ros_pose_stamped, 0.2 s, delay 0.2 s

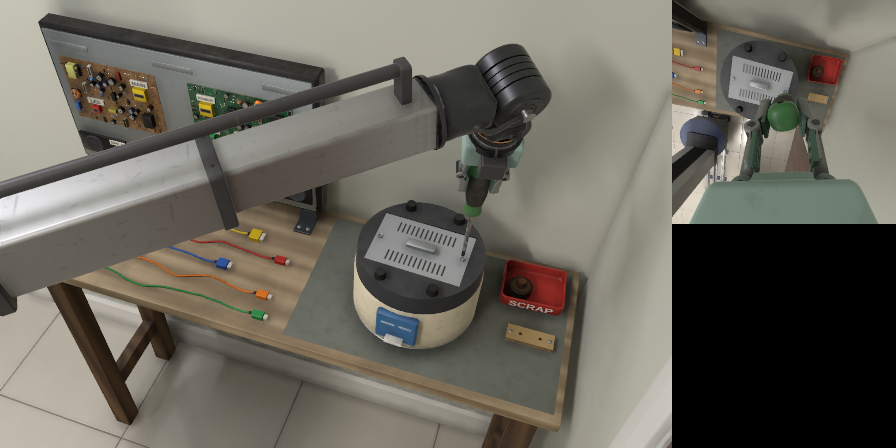R 708 -643 324, 32 8 -95, 27 -96 1, 32. Base. Camera -15 -709 986, 63 25 -73, 37 -93 0
pose: {position: {x: 0.7076, y: -0.6426, z: 0.3237}, orientation: {x: -0.977, y: -0.137, z: -0.164, w: 0.019}}
gripper: {position: 0.0322}
base: {forward: 0.0000, left: 0.0000, turn_left: 0.000}

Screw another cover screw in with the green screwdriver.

pose: {position: {x: 0.7098, y: -0.6464, z: 0.3231}, orientation: {x: -0.772, y: -0.613, z: -0.135, w: 0.100}}
gripper: {position: 0.0000}
base: {forward: -0.0002, left: -0.0001, turn_left: 0.000}
